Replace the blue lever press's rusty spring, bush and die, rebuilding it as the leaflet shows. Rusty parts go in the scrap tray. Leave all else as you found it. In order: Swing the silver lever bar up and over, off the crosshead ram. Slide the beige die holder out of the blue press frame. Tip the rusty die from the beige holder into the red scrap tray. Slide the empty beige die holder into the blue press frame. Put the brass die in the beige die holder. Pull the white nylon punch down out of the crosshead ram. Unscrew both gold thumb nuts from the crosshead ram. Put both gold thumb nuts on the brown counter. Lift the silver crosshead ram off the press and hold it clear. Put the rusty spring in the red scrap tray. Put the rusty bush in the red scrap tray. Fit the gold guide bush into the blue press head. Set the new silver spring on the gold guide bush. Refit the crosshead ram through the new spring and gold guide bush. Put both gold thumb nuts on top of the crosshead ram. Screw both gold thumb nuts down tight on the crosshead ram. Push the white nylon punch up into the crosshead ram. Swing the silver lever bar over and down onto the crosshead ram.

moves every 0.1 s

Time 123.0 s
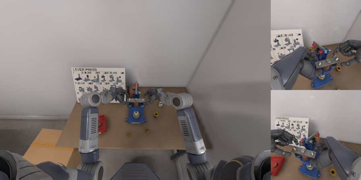C549 R512632345436577501501500600024t515520624i515574626m506543574r490540566l479539560e563635255 L486632345564576499499499400024t515480624i515426626m506456574r490460566l479461560e452636255 E500549

R493507499 L506508499
R498501499501500500500 L502502499
hold
hold
R500501499t500509500i500491500 L500501499t500491500i500509500
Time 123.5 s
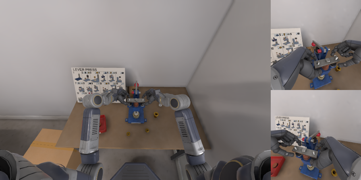C549 R510634345436577501501499600024t515520624i515574626m506543574r490540566l479539560e562635253 L487634345564576499499500400024t515480624i515426626m506456574r490460566l479461560e452636253 E500549

R500503500t500513500i500487500 L500502498t500488500i500513500
Rt500512500i500487500 Lt500488500i500513500
R500501499t500504499i500495498l500500499 Lt500496500
Rt501514495i502485494m500500498r500500498l500501498 Lt501491497i502512496m500500499r500500499l500500499
Rt503525490i505475489m500500497r500500497l501500497 Lt502480493i504523491m500500497r500500497l500500497
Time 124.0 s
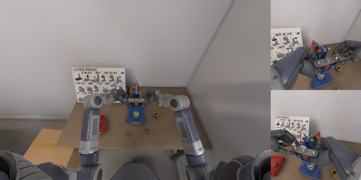C549 R510635345436577501501499600010t515529624i515564625m506543573r490540565l478539558e562635253 L487634345565576499499500400011t515472625i515436626m506456574r490460565l479461559e452636253 E500549

Rt503530488i505472488r500500497l501501497 Lt504470488i506531486
Ri504472488m500500497r500500497 Li505529487m500500497r500500497l501500497
Rm500500497r500500497l501500498 Lt504468487i506530486m500500497r500500497l501499498
Rm500500497r500500497l500500498 Lm500500497l501499498
R499497499m500500497r500500497l500500498 L500498499t503469488m500500497r500500497l500500498
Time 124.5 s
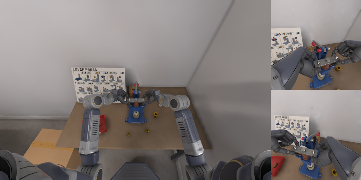C549 R511635345436577501501500600009t515530624i517564625m506543568r490540560l479540555e562635253 L487634345564576499499500400010t515471624i515437626m506456569r490460561l479460555e451636252 E500549

R500497499 L500497499
R500496499t503528489m501500497r500501497l500501498 Lm500500497r500499497l500500498
R500496499 L500496499
R500496499m500501497l500501498 L500496499m500500497l500499498
R500496499 L500496499m500500497r499499499
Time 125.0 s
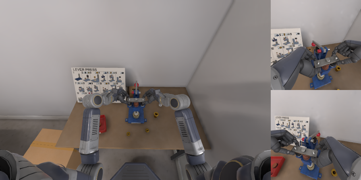C549 R511633345436577501501500600009t515529624i517564625m507544564r490541557l478541552e562635253 L487633345564576499499500400010t515472624i515437625m506456565r490459557l479459552e452636253 E500549

R500496499t504529489r499501499l500501499 L499496499
R500495499 L499495499
R500495499 L499494499m500499499r500499499l500499499
R500495499t504529488m500501499r500502499 L500494499
R500496499
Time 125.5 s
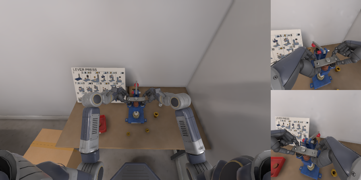C549 R511632345436577501501500600010t516529624i517564625m506545563r490543556l478542551e563635255 L487631345564576499499500400010t515472624i515437625m506455562r490458556l478458551e452636254 E500549

hold
hold
R500493499 L499493499
R500485499 L500485499
R500476499 L500476499
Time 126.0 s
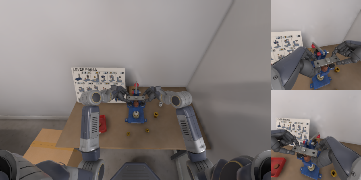C549 R511629345436577501501500600010t516530624i517564625m506545562r490543556l478542551e564634257 L487628345565576499499500400010t515472624i515437625m507455562r490458556l478458551e453635256 E500549

R500468499500500500500 L500469499500501500500
R500464498 L500465499
R500462498 L500462499
R500461498500501500500e516483534 L500461499500501500500
R500460498e516480535 L499461499e514484534
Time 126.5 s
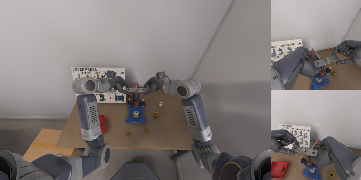C549 R511608345436577502503500600010t516530624i517564625m506545562r490543556l478542551e571628271 L487608345564576498498500400010t515472624i515437625m507455562r490458556l478458551e457631270 E500549

R500461499499500500500 L499461499
R500463497 L500463497499501500500
R502472487500500500500 L502472488
R505483476 L505483477
R508493468 L508493467
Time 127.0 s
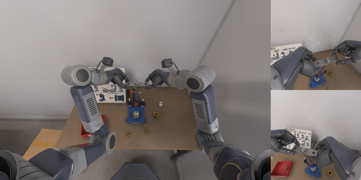C549 R512594338436577502503500600010t516530624i517564625m506545562r490543556l478542551e576620283 L488593338564576497497499400010t515472624i515437625m507455562r490458556l478458551e462624281 E500549

R510499464500500500500 L510500463
R513507464 L513507464
R517515468 L517514468
R522523476 L522523476
R526530483 L526530483
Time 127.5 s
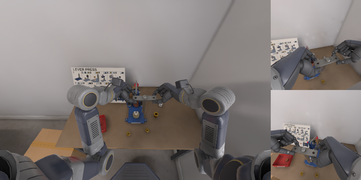C549 R522602323436577502503500600010t516530624i517564625m506545562r490543556l478542551e573630266 L498602323564577497497499400010t515472624i515437625m507455562r490458556l478458551e461631267 E500549

R528534488 L528534488
R528535490 L528535490
R528536491 L528536492
R528536492t505529489 L527536492
R524537493 L524536493
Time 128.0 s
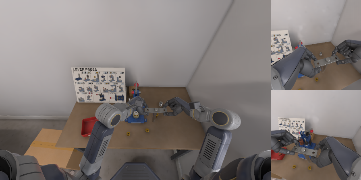C549 R536619319436577502503500600010t516530624i517564625m506545562r490543556l478542551e552637241 L512620319564577497497498400010t515472624i515437626m507455562r490458556l478458551e450637247 E500549

R519537494 L520536494
R513535495 L513535495
R508534497 L508534496
R504533498 L504533498
R501532498 L501532499
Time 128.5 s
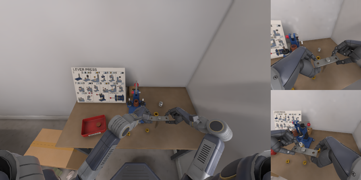C549 R543641317436577501503501600010t516530624i517564625m506545562r490543556l478542551e537635234 L519641317564577497497499400010t515472624i515437626m507455562r490458556l478458551e441637238 E500549

R499531499e482495495 L499531499
R499529499 L499529499
R499522499 L499523499
R500516499 L500516499
R500511499 L500511499
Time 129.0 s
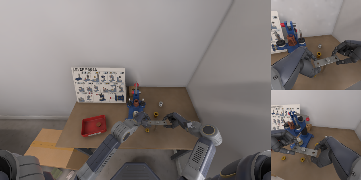C549 R543654317436577501503501600010t517530624i517564625m506545562r490543556l478542551e531633232 L519654317564576497497499400010t515472624i515437626m507455562r490458556l478458551e437636234 E500549

R500507499 L500507499
R500503499
L499500499
hold
hold
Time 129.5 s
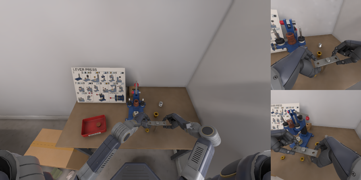C549 R543656317436577501503501600010t517530624i517564625m506545562r490543556l478542551e530633231 L519656317564576497497499400010t515472624i515437626m507455562r490458556l478458551e436636233 E500549

hold
L500499499t502483495i503516495
Lt499500500i500501500
Lt500501500i500499500
Lt500503500i499498500
Lt501503500i500497500
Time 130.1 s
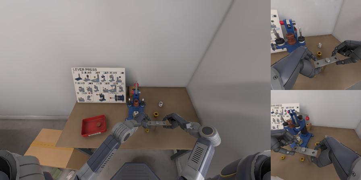C549 R543656317436577501503501600010t517530624i517564625m506545562r490543556l478542551e530633231 L519656318564576497497499400015t514475625i515434626m506455562r490458556l478458551e436636233 E500549

Lt501507499i500493499m500500502r500501502l500501501
Lt500507500i500492500m500501507r500503503l501503503
R500499499 Lt500504500i500494500m500501508r500501506l500501504
Li500497500m500501508r500501504l500501503
Lr500500503l500499504
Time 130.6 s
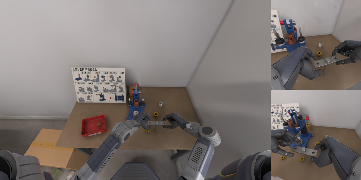C549 R543656317436577501503501600010t517530624i517564625m506545562r490543556l478542551e530633231 L519656318564576497497499400025t515481624i515426626m507456571r490460561l478460555e436636233 E500549

Lm500500503r500500502l501501504
Lm500500502r500500502l501501504
Lr500500502
Lr500500502
Lr500500502
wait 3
L497496499
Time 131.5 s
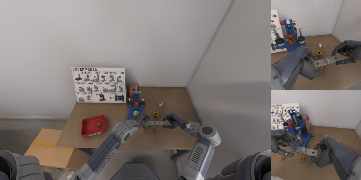C549 R543656317436577501503501600010t517530624i517564625m506545562r490543556l478542551e530633231 L519656318564576497497499400025t515481624i515425625m507457574r490460566l479461560e436636233 E500549

L490488499
L486481502500498503500
L485477508500495508500
L487475512500493512500
L490477514499491514500
